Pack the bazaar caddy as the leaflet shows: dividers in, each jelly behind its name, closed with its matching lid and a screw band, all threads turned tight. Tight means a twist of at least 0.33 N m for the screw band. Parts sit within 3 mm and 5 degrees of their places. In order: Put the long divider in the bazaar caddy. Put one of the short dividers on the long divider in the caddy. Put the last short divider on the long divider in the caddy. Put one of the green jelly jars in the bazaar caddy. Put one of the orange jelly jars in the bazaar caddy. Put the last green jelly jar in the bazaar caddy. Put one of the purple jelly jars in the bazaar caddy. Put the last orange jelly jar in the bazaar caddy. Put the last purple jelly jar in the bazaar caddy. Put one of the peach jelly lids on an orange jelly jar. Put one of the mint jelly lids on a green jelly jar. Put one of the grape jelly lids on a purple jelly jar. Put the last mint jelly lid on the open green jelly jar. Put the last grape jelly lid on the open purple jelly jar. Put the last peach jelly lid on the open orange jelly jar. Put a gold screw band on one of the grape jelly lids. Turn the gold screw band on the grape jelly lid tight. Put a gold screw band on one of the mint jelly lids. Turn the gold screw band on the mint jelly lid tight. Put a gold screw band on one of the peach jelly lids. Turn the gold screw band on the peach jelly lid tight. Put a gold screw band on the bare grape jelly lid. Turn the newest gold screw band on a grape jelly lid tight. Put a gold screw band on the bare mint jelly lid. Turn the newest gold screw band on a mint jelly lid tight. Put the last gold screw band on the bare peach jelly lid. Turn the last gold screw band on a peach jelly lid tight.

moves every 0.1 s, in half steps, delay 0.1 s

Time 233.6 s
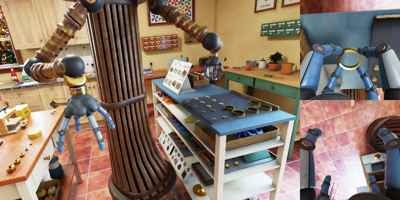C519 R427589407500600500574500568195t500390679i609500679m500609679r391500679e350525476 L631594639500600500583500444066t500543678i544500678m500456679r457500679e593515543

L479480626e543496601
L479482626501498497500
L479482626
L479480626502498499500
L481480625
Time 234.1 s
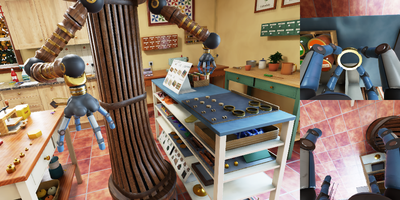C519 R428589407500600500574500568195t500390679i609500679m500609679r391500679e350525476 L626589674500600499584500445066t500543678i544500678m500456679r457500679e604514573

L481480625502498499500e517478612
L481480625e512472615
L481478625503498496500e503472615
L481480625e495472616
L482482622504498498500e489470614
